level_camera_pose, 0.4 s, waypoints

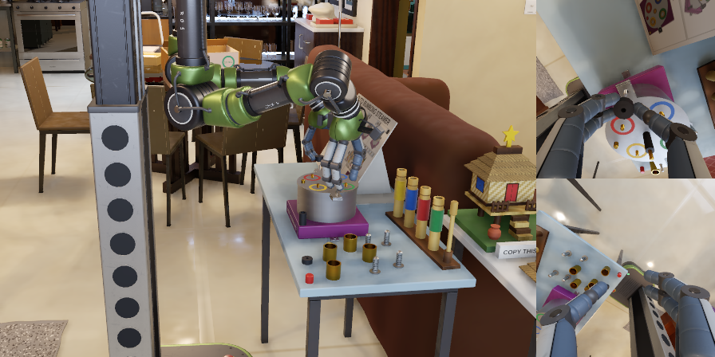R 166 439 1217, 0 100 0, -64 0 -77, 50, tips 0 -34 145, 12 33 147, -12 33 147. L 163 564 1757, -4 100 -1, 93 3 -37, 18, tips 0 17 145, 12 -17 146, -12 -19 146. Base. Camera 1501, 0 34 94, 100 -1 0
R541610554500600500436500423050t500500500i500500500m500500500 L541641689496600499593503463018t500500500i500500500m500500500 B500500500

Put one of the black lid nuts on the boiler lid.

R541610554500600500436500423049 L542644691496600500594504467003t500492497i500508497m500509497 B501500500
